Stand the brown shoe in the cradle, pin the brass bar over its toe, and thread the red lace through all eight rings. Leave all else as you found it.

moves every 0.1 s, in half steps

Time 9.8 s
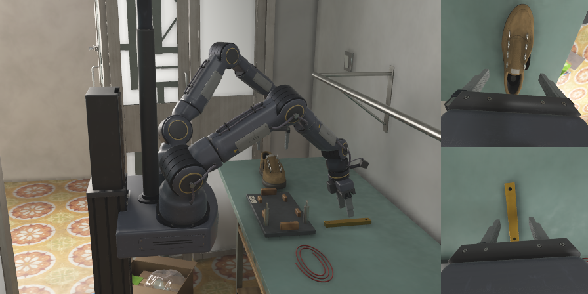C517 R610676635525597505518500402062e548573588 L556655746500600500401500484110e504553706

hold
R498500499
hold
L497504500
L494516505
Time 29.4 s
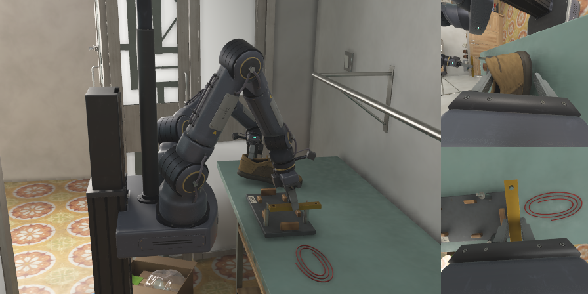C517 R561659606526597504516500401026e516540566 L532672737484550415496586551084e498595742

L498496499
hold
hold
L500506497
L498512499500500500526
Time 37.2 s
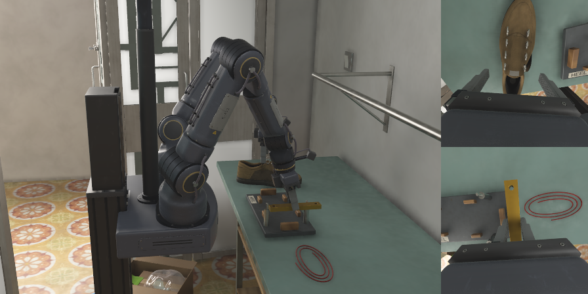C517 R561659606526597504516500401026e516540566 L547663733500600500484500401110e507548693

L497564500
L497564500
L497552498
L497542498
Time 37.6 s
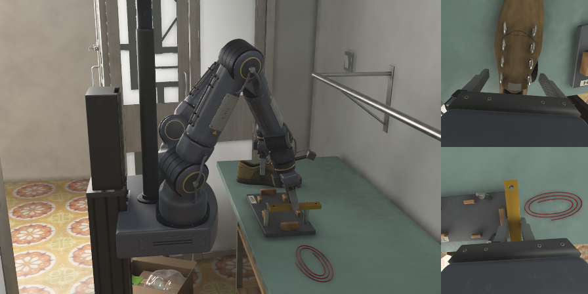C517 R561659606526597504516500401026e516540566 L547675733500600500484500401110e514555696

L498534499
L497528500
L500514500
hold
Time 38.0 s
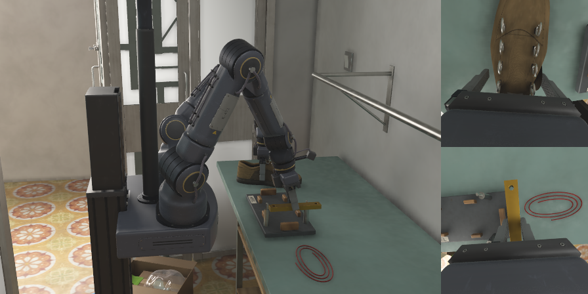C517 R561659606526597504516500401026e516540566 L547680734500600500484500401110e516558698

L498498499
L497498498500500500460
L498498499500500500460
L498498499500500500460
L498498499500500500460
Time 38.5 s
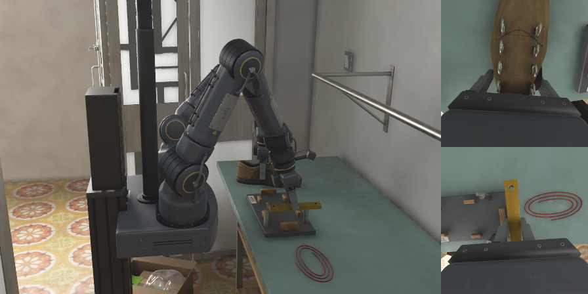C517 R561659606526597504516500401026e516540566 L547680733500600500484500401083e516558698

L498500499500500500460
L498498499500500500460
L498498499500500500490
L498498499500500500490
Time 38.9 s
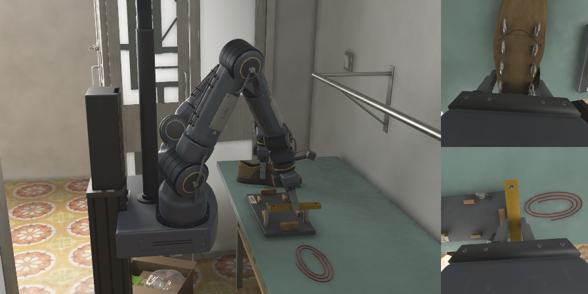C517 R561659606526597504516500401026e516540566 L547680734500600500484500401073e516558698

L498498499500500500490
L498498499500500500490
L498498499500500500490
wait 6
L498486499500508500500
L498470499500514500500
L500446500501524498500
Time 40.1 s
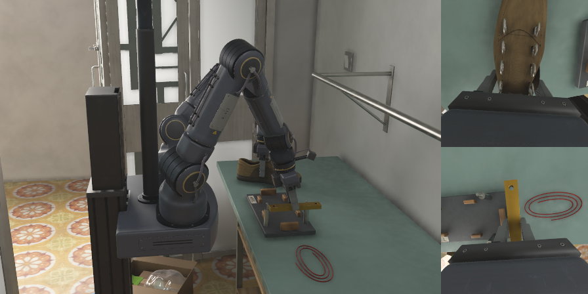C517 R561659606526597504516500401026e516540566 L547677734500600500477500403072e515557698

L500428497501532498500
L499422492501538498500
L499430484500538500500
L501444471498538499500
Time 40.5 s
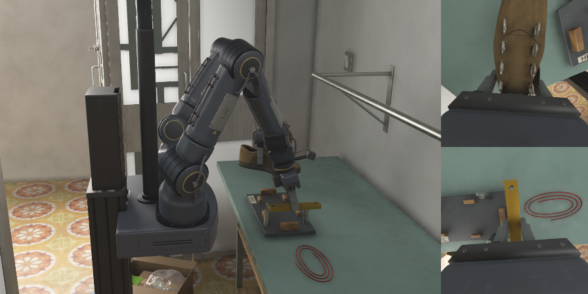C517 R561659606526597504516500401026e516540566 L547663732500600501453500412072e507549695

L503460455498538499500
L504474439500538500500
L504486426500538500500
L505494420498538499500
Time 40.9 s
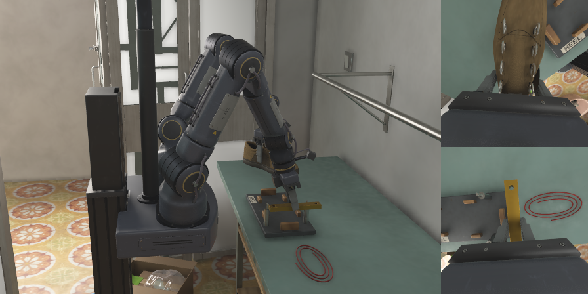C517 R561659606526597504516500401026e516540566 L548659719500600501431500428072e501544691

L505496417498538499500
L505496417498538499500
L504496419498538499500
L505498417498540499500e494494484
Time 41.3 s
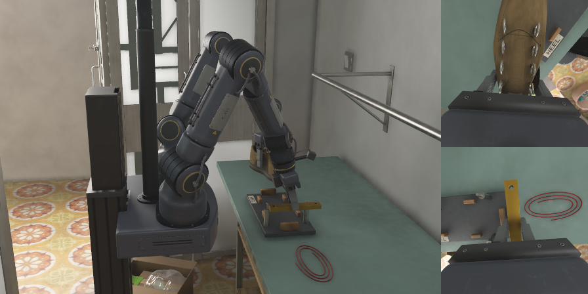C517 R561659606526597504516500401026e516540566 L549659703500600500414500449072e499542686

L503498416500540500500e497494483
L505498410500538500500
L506498406498536499500
L510500397498532499500
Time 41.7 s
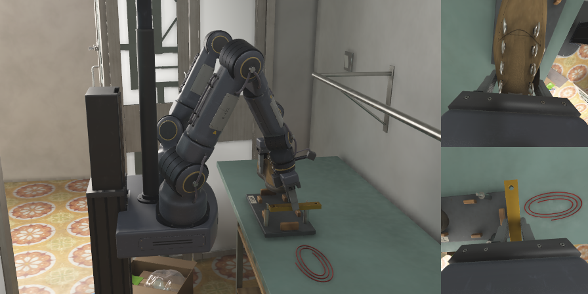C517 R561659606526597504516500401026e516540566 L550659684500600500403500475072e499541681

L511504395498526499500
L511508395498516499500
L512508398
L510506421
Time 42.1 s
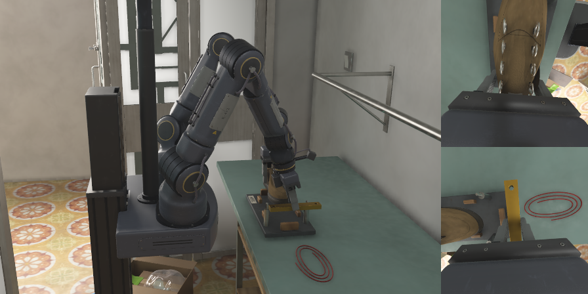C517 R561659606526597504516500401026e516540566 L553661663501600500401501484072e503541671

L508504444
L504500474
hold
hold
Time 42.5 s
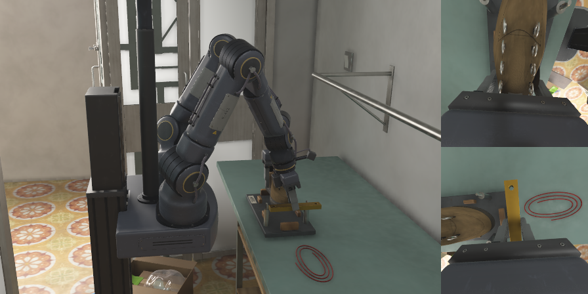C517 R561659606526597504516500401026e516540566 L554662658501600500401501484072e505542667

L497496500
hold
hold
L497510500498502499500
L496526499
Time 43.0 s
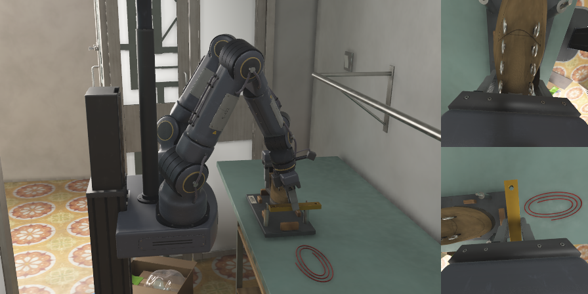C517 R561659606526597504516500401026e516540566 L554663658501600500401501484072e505543667

L496534499498502499500
L496532499
L497528500
L497528500498500499500
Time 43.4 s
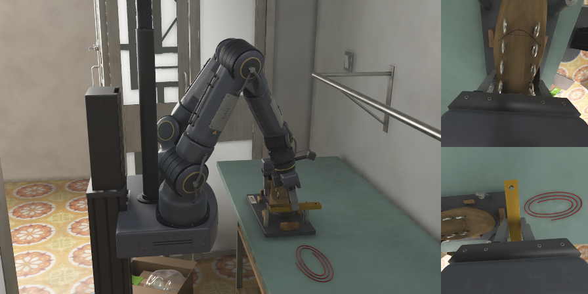C517 R561659606526597504516500401026e516540566 L553671658501600500401501485072e510546666

L497524500
L497524500500500500528
L498514499
L498504499
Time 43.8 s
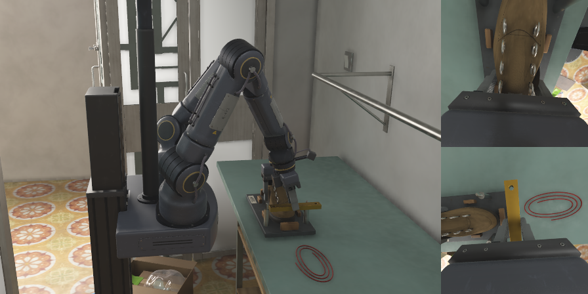C517 R561659606526597504516500401026e516540566 L553675658501600500401501485074e513549665

hold
hold
hold
L497496500
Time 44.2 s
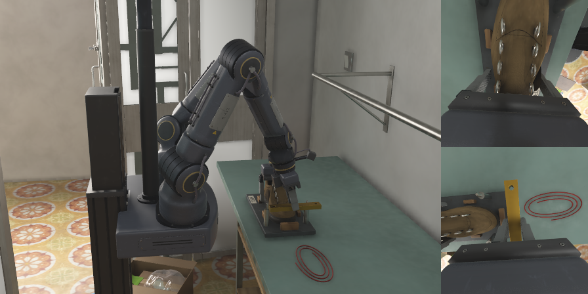C517 R561659606526597504516500401026e516540566 L553675658502600499401501485100e514549665

L497482500
L498462499
L498438499
L499422502
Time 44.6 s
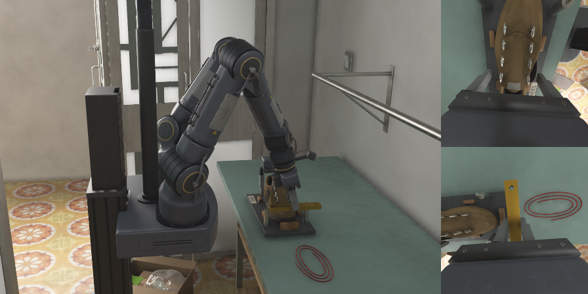C517 R561659606526597504516500401026e516540566 L553666658502600499401502485100e509545666

L499426502500502500500
L499438502500506500500
L498458503500512500500
R498496503 L497470505500518500500
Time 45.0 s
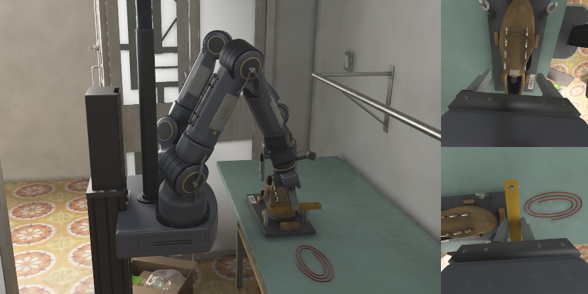C517 R561659606526597504516500401026e516540566 L553655658502600499400502491100e500540669

R494496515 L493476510502526501500
R492496531 L492474514502532501500
R489496546 L492474519500536500500
R488498555 L491478523500536500500
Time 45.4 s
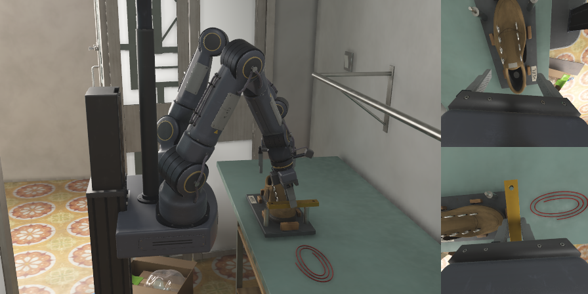C517 R560659613526597504515500401026e517540570 L552650662501600499401501514100e496538674

R485498563 L489480529502536501500
R486498561 L488482531502536501500
R487496552 L486486534502536501500
R490496542 L485488538500538500500
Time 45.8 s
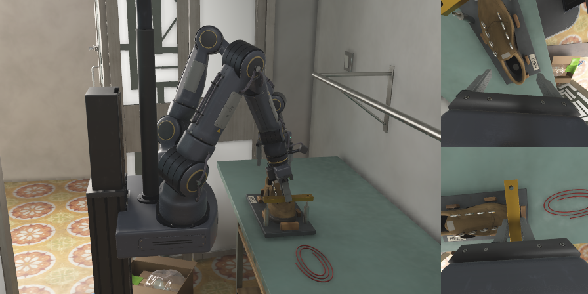C517 R558659624526597504515500401026e518542578 L550647668500600500408500538100e492537680

R495496524 L485490541500536500500
L485492541502532501500
R498496499 L487496532502526501500
L491498523500518500500
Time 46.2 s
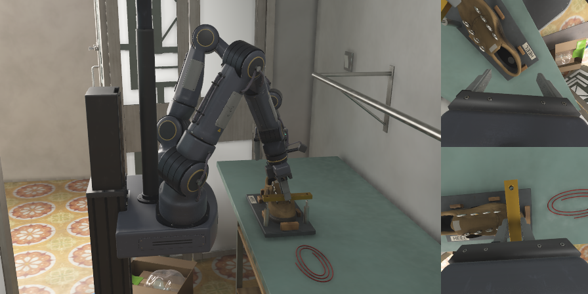C517 R558659626526597504516500401026e518542581 L548646676500600500418500557100e489537685

L493498513500510500500
hold
hold
hold
hold
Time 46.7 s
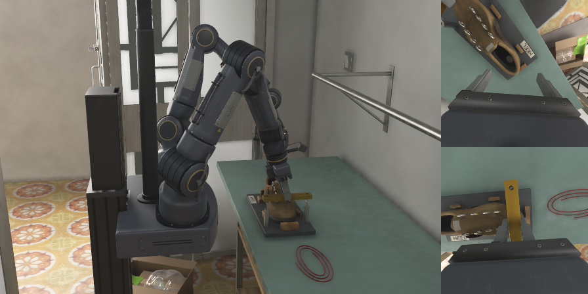C517 R558659626526597504516500401026e518542580 L547646677500600500420500559100e488537686

R497504498498500499500
R498510496
R498514496
R498516499
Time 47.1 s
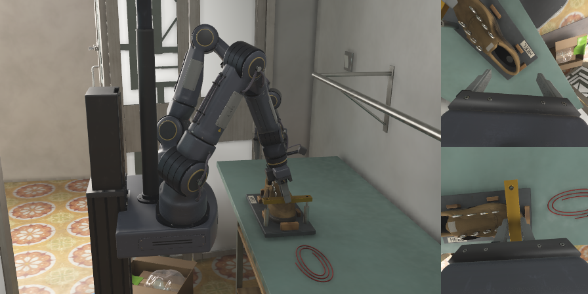C517 R558662626526596503516499401026e519543582 L547646677500600500419500559100e488537686

R497516500
R497516500
R498514499
R498518499498500499518
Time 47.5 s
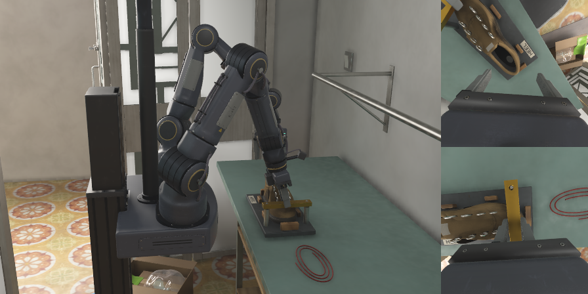C517 R558666626526596503516499401026e520544586 L547646677500600500419500559100e488537686

R498510499
hold
hold
hold
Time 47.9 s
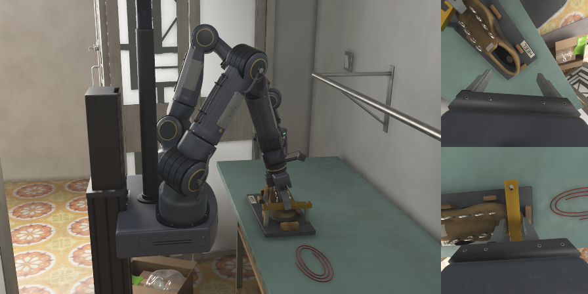C517 R558667626526596503515498401043e521545588 L547646677500600500419500559100e488537686

hold
R498496499
R498480499
R497464498501500498490 L500498497500500500460
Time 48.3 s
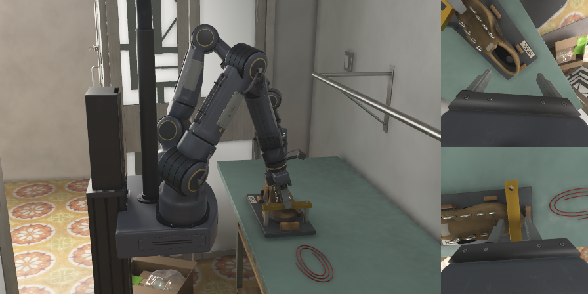C517 R558665626527596502515498401044e520544587 L547646677500600500419500559100e488537686

R497452490 L500496486500506500460
R495450479 L502494467500514500460
R491460457 L505492445500524500460
R486478433 L507490429500532500469
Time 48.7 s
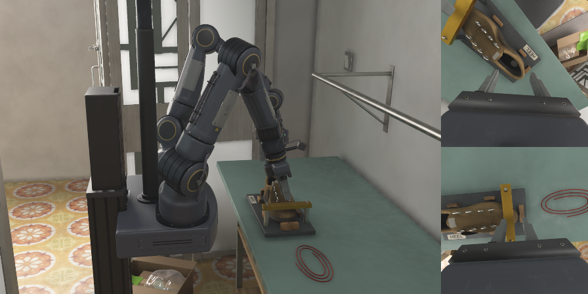C517 R556656620527596503515499401034e515540577 L548645669500600500427500568061e489537684

R482490411 L507490419500536500500
R480494397 L507490414500538500500
R479496392 L508490417500538500500
R479496392 L509492418500538500500
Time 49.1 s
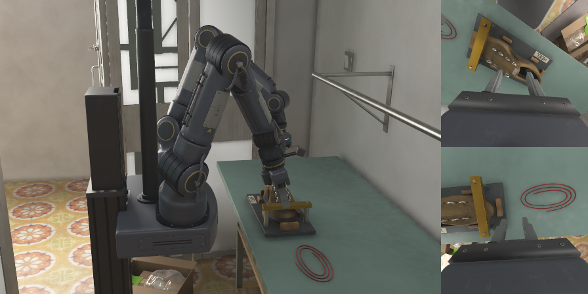C517 R553655599527596503515499401034e508537563 L550643652500600500448499585052e493537679

R479496392499500502500 L509494418498538499500
R479496392 L507496421498538499500
R479496392 L508498424500540500500
R478496390 L509500423500540500500
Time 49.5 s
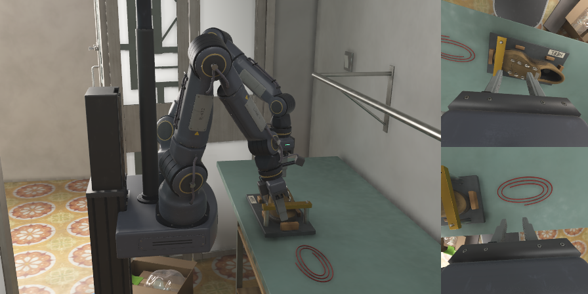C517 R548655577527596503516499401034e497536548 L552643636500600501474499596052e498539672

R478496393 L509502425500538500500
R478496393 L507502429498538499500
R481496393 L507504431498538499500
R479496392 L507506431498538499500
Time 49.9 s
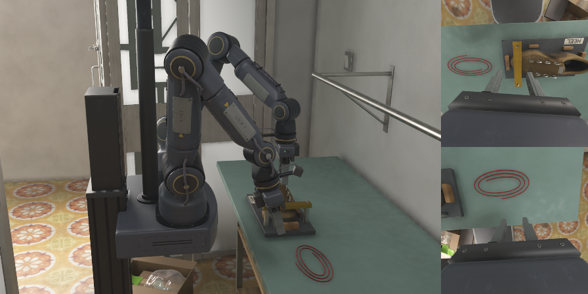C517 R545654558527596503515499401034e484536541 L554643623500600500497500600052e504542665

R479496392 L506510433500538500500
R479496392 L505512435500540500500
R480496394 L507514436500540500500e534528470
R481496403 L507516439498538499500
